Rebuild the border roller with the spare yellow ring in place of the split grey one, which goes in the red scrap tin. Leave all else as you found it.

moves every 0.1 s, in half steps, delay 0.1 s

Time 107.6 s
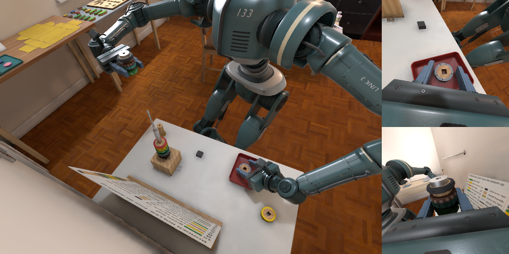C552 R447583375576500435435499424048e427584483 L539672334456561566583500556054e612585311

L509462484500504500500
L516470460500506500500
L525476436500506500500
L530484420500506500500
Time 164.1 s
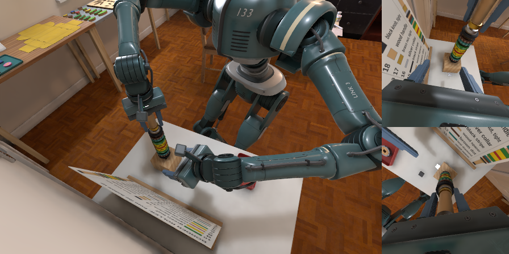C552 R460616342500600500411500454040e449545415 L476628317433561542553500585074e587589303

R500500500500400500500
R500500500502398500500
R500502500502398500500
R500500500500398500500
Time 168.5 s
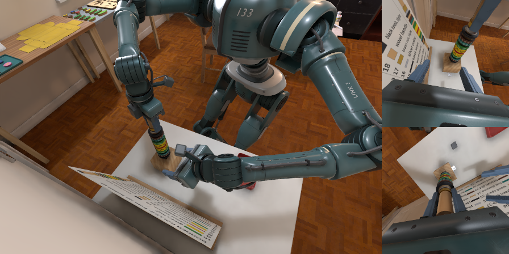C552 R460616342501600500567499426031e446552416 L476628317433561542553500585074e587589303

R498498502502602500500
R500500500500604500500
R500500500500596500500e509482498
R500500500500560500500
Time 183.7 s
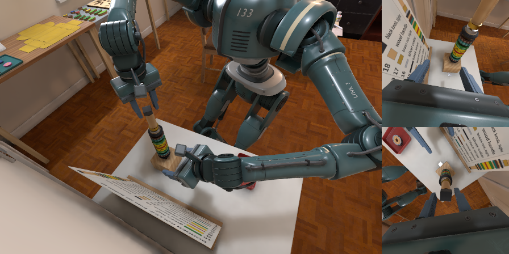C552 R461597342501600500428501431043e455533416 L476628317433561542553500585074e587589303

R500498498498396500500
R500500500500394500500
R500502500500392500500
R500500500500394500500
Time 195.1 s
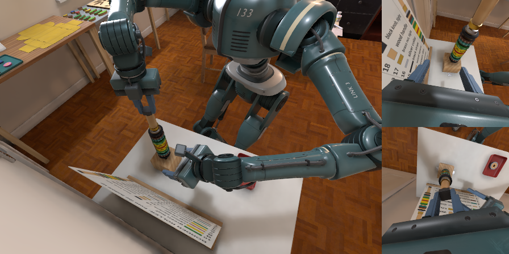C552 R460597342500600500600500491025e448544416 L476628317433561542553500585074e587589303

R502500500500608500500
R502500500500604500500
R500500500500606498500
R500500500500606498500
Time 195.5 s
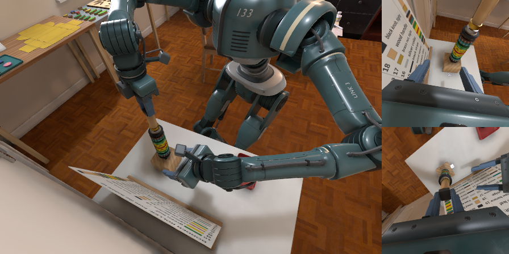C552 R460597342500600500565500424025e450541417 L476628317433561542553500585074e587589303

R502500500500606500500
R502500500500604500500
R500500500500606500500e515478499
R500500500500608498500
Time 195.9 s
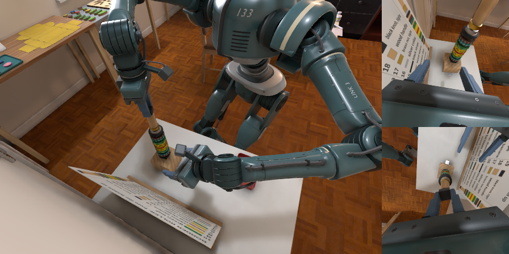C552 R461597342500600500492500400025e451538417 L476628317433561542553500585074e587589303

R500500500500606500500
R500500500500606500500
R500500500500606500500
R500498500500584500500
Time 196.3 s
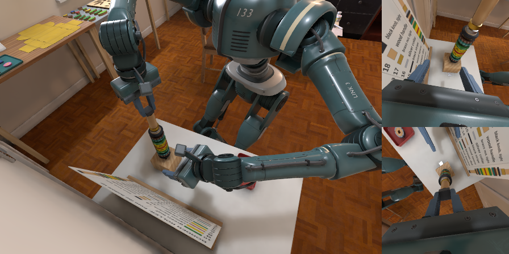C552 R460597342500600500424500435025e454534416 L476628317433561542553500585074e587589303

R500498500500542500500
hold
hold
hold
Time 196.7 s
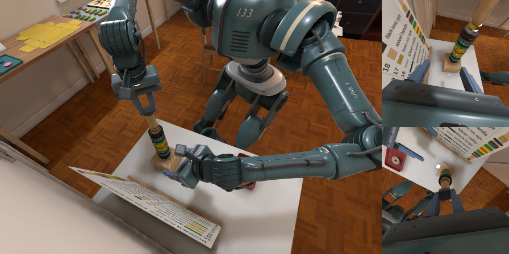C552 R461597342500600500405500468025e456532416 L476628317433561542553500585074e587589303

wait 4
R500496500500500500518
hold
hold
hold
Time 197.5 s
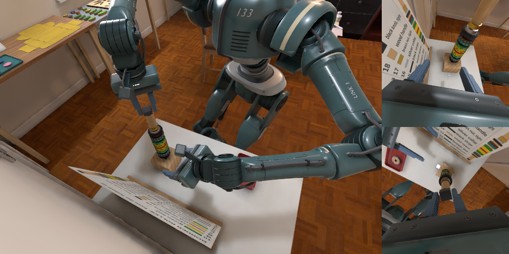C552 R460597342500600500405500468036e456532416 L476628317433561542553500585074e587589303

R500502500
hold
R500502500500476500500
R500500500500434500500
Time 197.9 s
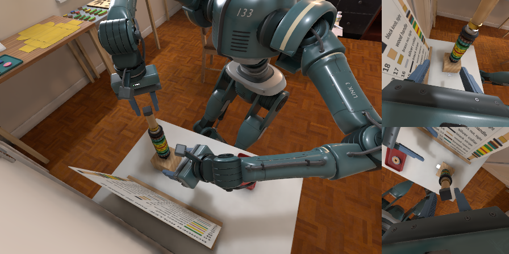C552 R460597342500600500406500466043e456532416 L476628317433561542553500585074e587589303

R500500500500404500500
R500500500500396500500
R500500500500396500500
R500500500500394500500
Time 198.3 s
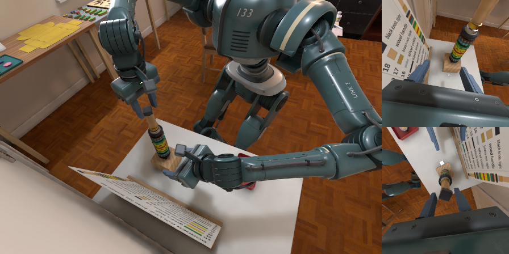C552 R461597342500600500449500414043e453535417 L476628317433561542553500585074e587589303

R500502500500394500500
R500500500500394500500
R500500502500392500500
R500500500500394500500
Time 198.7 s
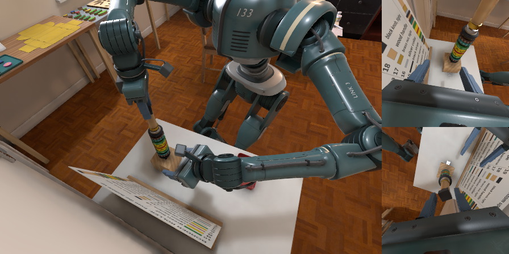C552 R460597342500600500524499403043e451539417 L476628317433561542553500585074e587589303

R500502500500394500500
R500500500500396500500
R500500500500394500500
R500500500500394500500
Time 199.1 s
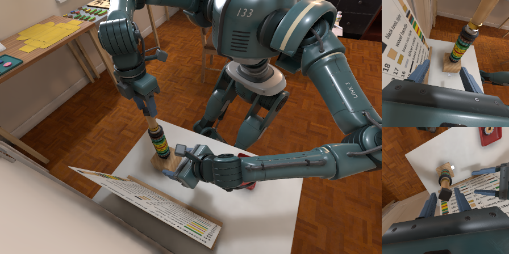C552 R460597342500600500586499449043e449542417 L476628317433561542553500585074e587589303

R500500500500394500500e498506498
R500500500500394500500
R502500500500394500500
R500500500500394500500
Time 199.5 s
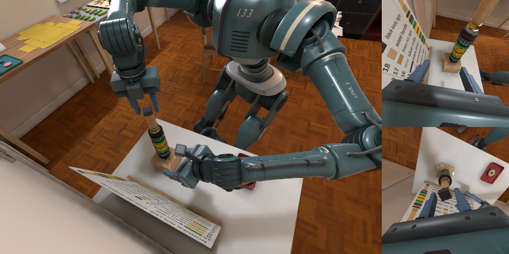C552 R461597342501600500597500525043e448544416 L476628317433561542553500585074e587589303

R500500500500394500500
R500500500500394500500
R500500500500396500500
R500500500500394500500
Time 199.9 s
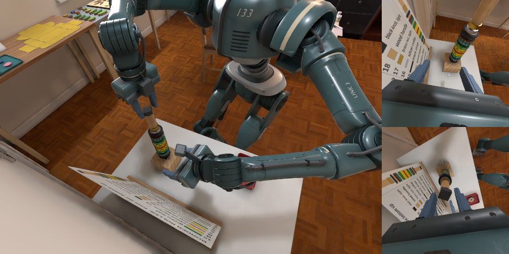C552 R461597342500600500552500586043e447547416 L476628317433561542553500585074e587589303

R500502500500392500500
R500500500500394500500
R500500500500418500500
R500500500500460500500
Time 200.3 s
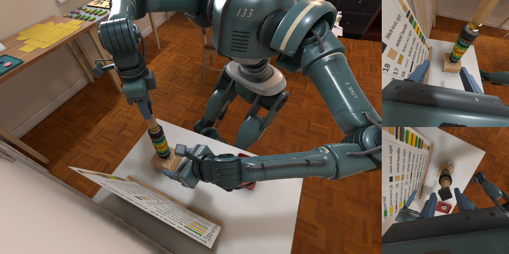C552 R461597342500600500477501597043e446550416 L476628317433561542553500585074e587589303

hold
hold
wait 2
R500502500
hold
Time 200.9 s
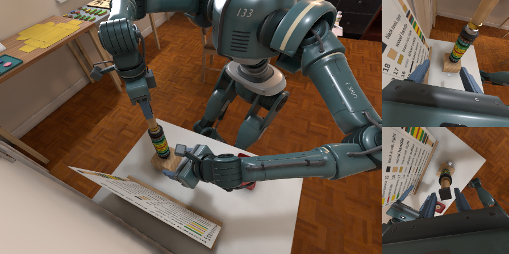C552 R460597342500600499468501595043e446550416 L476628317433561542553500585074e587589303

hold
hold
R500500500500500500473
hold
hold
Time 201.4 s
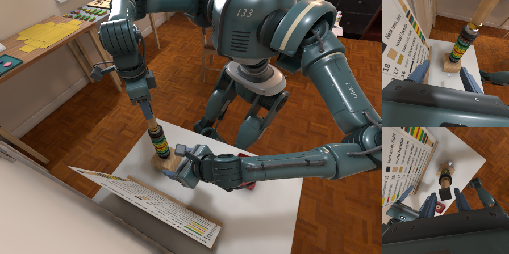C552 R461597342500600500468501595039e446550416 L476628317433561542553500585074e587589303

hold
hold
hold
R500500500500522500500
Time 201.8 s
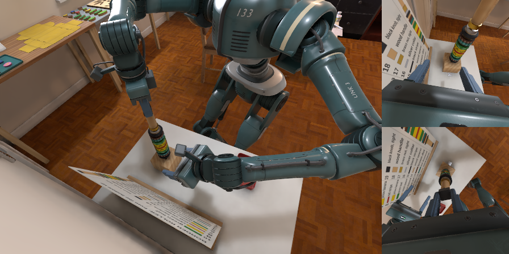C552 R460597342500600500468501595025e446550416 L476628317433561542553500585074e587589303

R500500500500564500500
R500500500500594500500
R500500500500604500500e504486499
R500500500500608500500
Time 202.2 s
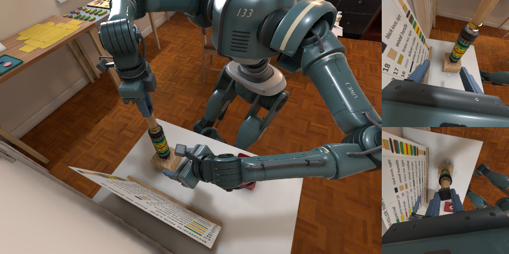C552 R460597342500600499517500599025e446549416 L476628317433561542553500585074e587589303

R500500500500608500500
R500500500500606500500
R500500500500606500500
R500500500500606500500
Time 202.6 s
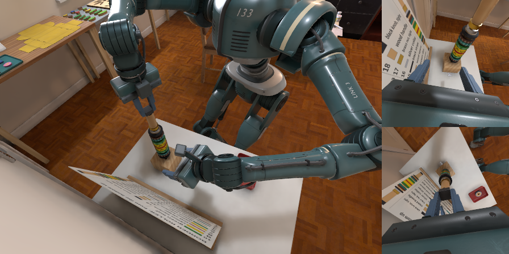C552 R460597342500600499582500558025e447547416 L476628317433561542553500585074e587589303

R500500500500606500500
R500500500500606500500e508482500
R500500500500606500500
R500500500500606500500
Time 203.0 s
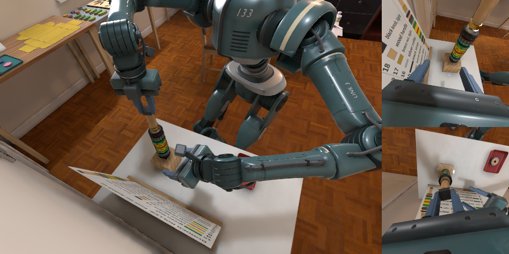C552 R460597342500600500599500483025e448544416 L476628317433561542553500585074e587589303

R502500500500606500500
R502500500500606500500
R500500500500604498500
R500500500500606498500
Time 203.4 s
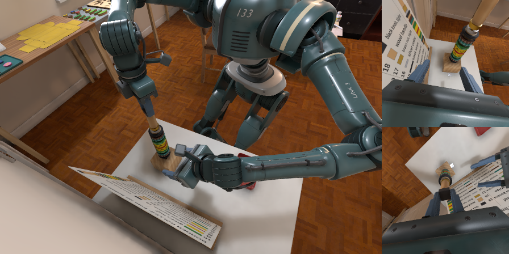C552 R460597342500600500558500419025e450541417 L476628317433561542553500585074e587589303

R502500500500608500500
R502500500500606500500
R500500500500604498500e512480500
R500500500500606498500
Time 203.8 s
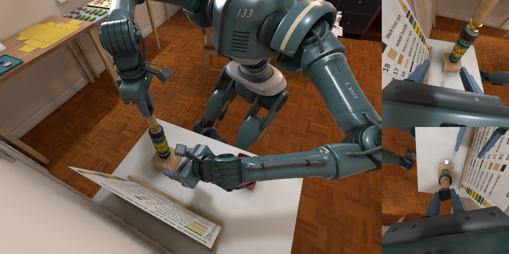C552 R460597342500600500484500401025e451538417 L476628317433561542553500585074e587589303

R500500500500606500500
R502500498500606500500
R500500500500608500500
R500500500500582500500
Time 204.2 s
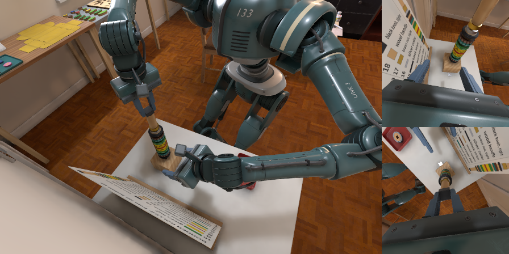C552 R461597342500600500419500442025e454534416 L476628317433561542553500585074e587589303

R500500500500540500500
hold
hold
R500500500500500500518
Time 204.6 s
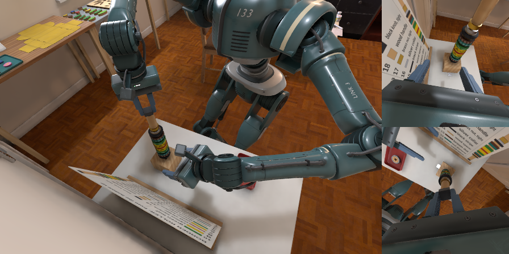C552 R461597342500600500406500467025e455533416 L476628317433561542553500585074e587589303

hold
hold
hold
R498500500500492500500
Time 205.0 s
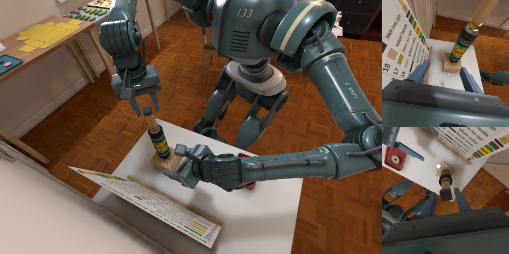C552 R461597342500600500406500467043e455533416 L476628317433561542553500585074e587589303

R498500500500456500500
R500500500500418500500
R500500500500398500500
R500500500500394498500
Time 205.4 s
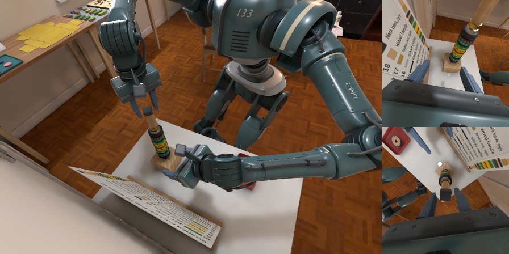C552 R461597342500600500427500432043e454534416 L476628317433561542553500585074e587589303

R500500500500394498500
R500502500500394500500
R500500500500394500500
R500500500500394500500
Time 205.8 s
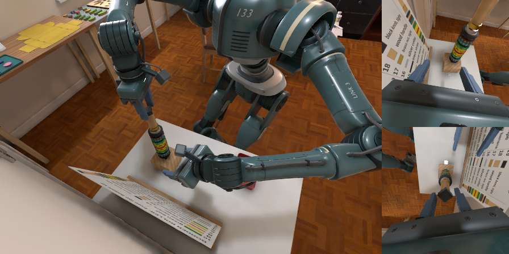C552 R460597342500600500497500400043e451538416 L476628317433561542553500585074e587589303

R500500500500394500500
R500502500500394500500
R500500500500394500500
R500500500500394500500
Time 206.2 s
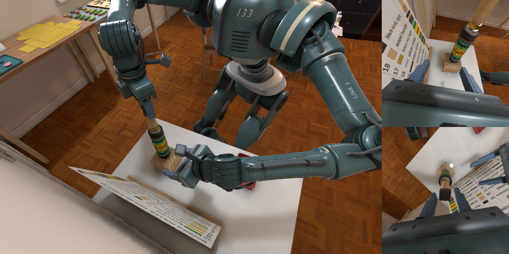C552 R460597342500600500568500427043e450542416 L476628317433561542553500585074e587589303

R500500500500394500500
R502500500500394500500
R502500500500392498500e495508503
R500500500500394498500
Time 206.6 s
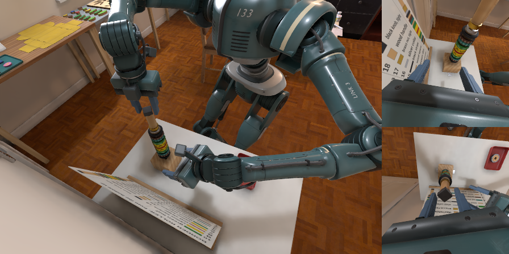C552 R461597342500600500600500497043e448545416 L476628317433561542553500585074e587589303

R498500500500394500500
R500502500500394500500
R500500500500394500500
R500500500500394500500
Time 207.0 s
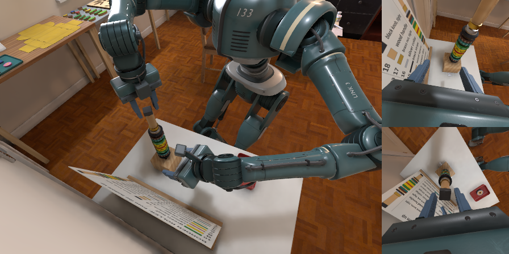C552 R461597342500600500573500568043e447547416 L476628317433561542553500585074e587589303

R500500500500394500500
R500500500500394498500
R500500500500394498500
R500502500500402500500
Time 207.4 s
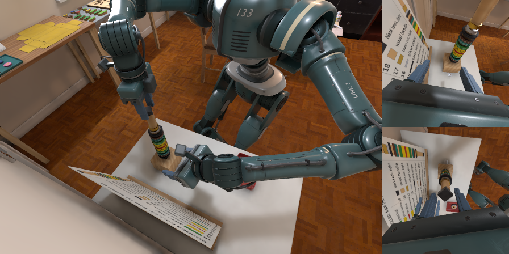C552 R460597342501600500504500600043e447549416 L476628317433561542553500585074e587589303

R500500500500438500500
R500500500500476500500
hold
hold
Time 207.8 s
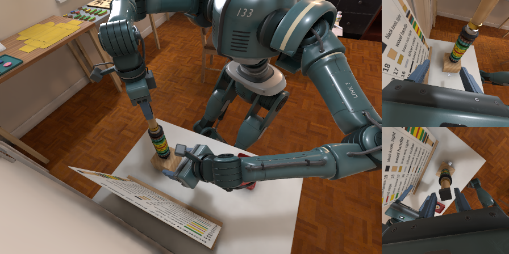C552 R461597342501600500466500594043e446551416 L476628317433561542553500585074e587589303

R500500500500500500473
R500498500
hold
hold
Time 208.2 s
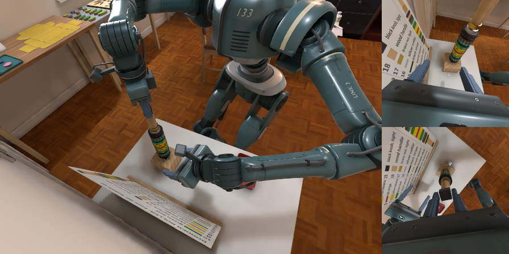C552 R460597342501600500466500594026e446551416 L476628317433561542553500585074e587589303

hold
hold
R500500500500508500500
R500500500500544500500
R500500500500584500500
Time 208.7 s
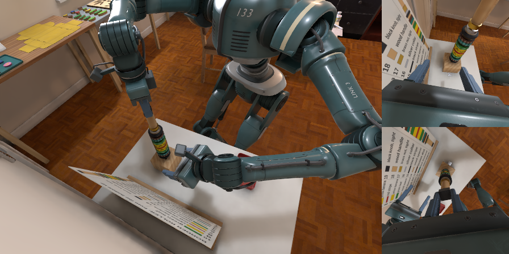C552 R460597342501600500468500595025e446551415 L476628317433561542553500585074e587589303

R500500500500602500500e504484503
R500500500500604500500
R500500500500606500500
R500500500500606500500
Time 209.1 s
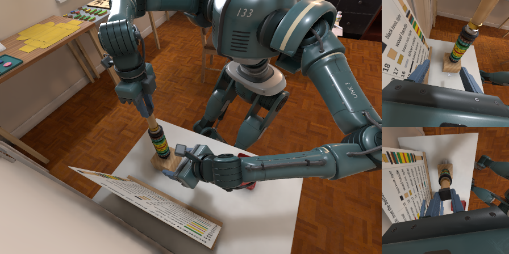C552 R460597342501600500535500594025e447548416 L476628317433561542553500585074e587589303

R500500500500606500500
R500500500502606500500
R500500500502606500500
R500500502500606500500
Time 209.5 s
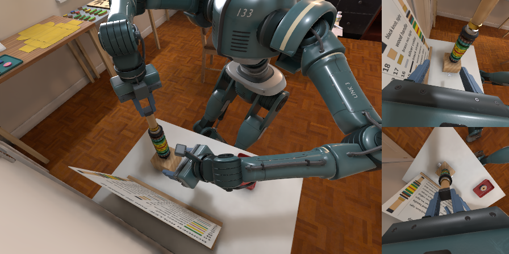C552 R460597342501600500591500542025e447546416 L476628317433561542553500585074e587589303

R502500502500606500500
R502500500502606500500
R500500500502606500500e511482498
R500500500500604498500
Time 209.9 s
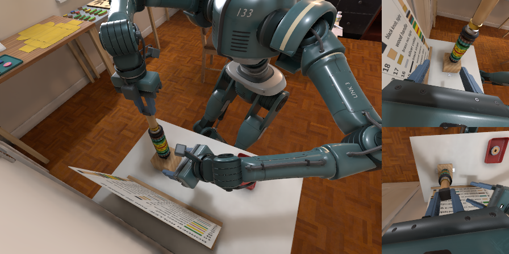C552 R460597342500600499594500465025e448544416 L476628317433561542553500585074e587589303

R502500502500606500500
R502500500500606500500
R500500500500608498500
R500500500500606498500
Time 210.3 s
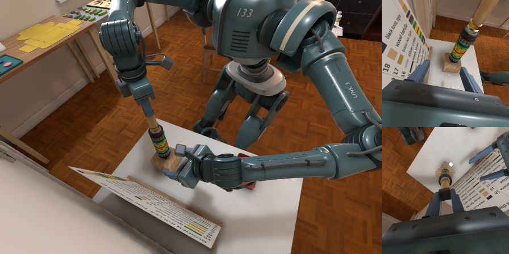C552 R460597342500600500542500409025e450540417 L476628317433561542553500585074e587589303

R502500500500606500500
R502500500500606500500
R500500500500606498500
R500500500500606498500e515480499
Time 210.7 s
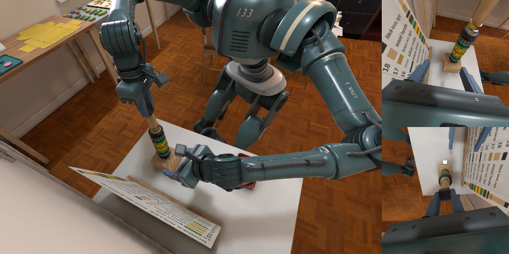C552 R461597342500600500465500406025e452537417 L476628317433561542553500585074e587589303

R500500500500606500500
R502500498500600500500
R500500500500562500500
hold
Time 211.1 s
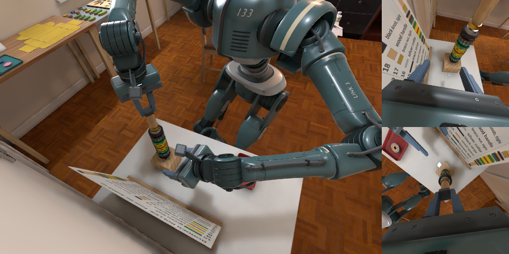C552 R461598342500600500410500456025e455533416 L476628317433561542553500585074e587589303

R500500500500504500500
hold
hold
R500500500500500500518
